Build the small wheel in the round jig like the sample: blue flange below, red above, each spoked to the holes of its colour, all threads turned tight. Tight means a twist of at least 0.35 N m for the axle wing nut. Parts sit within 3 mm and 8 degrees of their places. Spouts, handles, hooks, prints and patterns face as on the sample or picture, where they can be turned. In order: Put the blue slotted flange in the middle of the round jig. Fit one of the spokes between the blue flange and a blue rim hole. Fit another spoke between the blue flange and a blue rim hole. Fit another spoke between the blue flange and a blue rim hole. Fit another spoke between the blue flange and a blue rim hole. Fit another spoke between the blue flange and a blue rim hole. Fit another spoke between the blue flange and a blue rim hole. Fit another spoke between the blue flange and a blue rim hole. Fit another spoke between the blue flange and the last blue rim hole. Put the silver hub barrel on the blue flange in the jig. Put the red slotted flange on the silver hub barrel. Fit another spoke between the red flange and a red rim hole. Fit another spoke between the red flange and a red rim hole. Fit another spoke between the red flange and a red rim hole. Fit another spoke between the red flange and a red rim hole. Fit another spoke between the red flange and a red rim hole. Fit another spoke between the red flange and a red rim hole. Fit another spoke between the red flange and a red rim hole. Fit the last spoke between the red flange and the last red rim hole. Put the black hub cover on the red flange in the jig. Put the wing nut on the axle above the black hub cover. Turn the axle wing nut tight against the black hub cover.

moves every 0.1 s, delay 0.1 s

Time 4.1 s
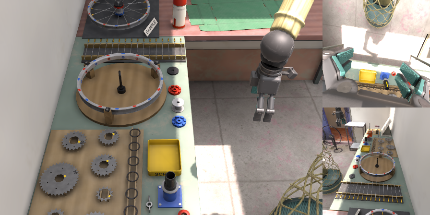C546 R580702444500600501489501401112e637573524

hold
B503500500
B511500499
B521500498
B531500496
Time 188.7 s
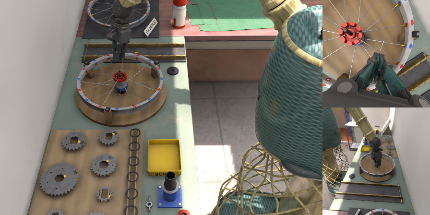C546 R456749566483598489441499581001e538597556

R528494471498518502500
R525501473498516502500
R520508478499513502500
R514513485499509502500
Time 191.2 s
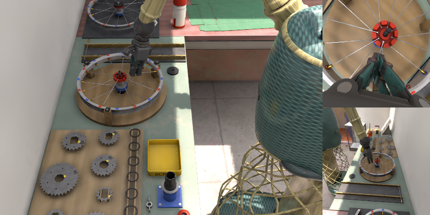C546 R472757551481598493460499591001e538594547

R499504499501500497500
hold
hold
hold
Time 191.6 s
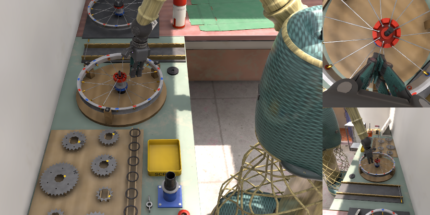C546 R472758551485599494459499591001e536595543

hold
hold
hold
R500500500500500500511
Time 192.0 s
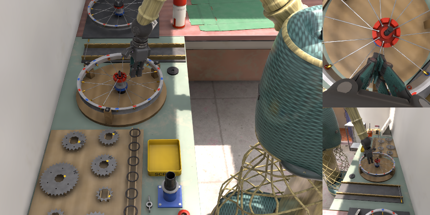C546 R472758551485599494459499591001e536595543

hold
hold
R500500500
hold
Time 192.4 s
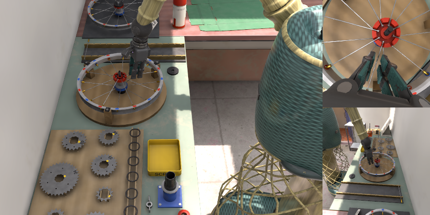C546 R472759551485599494459499591017e536595543

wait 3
R500500500
hold
hold
R500496500
R500490500
R498480501501499500500
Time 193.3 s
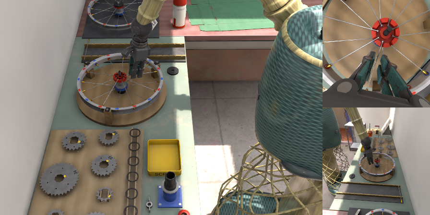C546 R472757551485599494459499591017e537594543

R495471504501497500500
R488469510500494499500
R480472517500490499500
R472485525501486498500
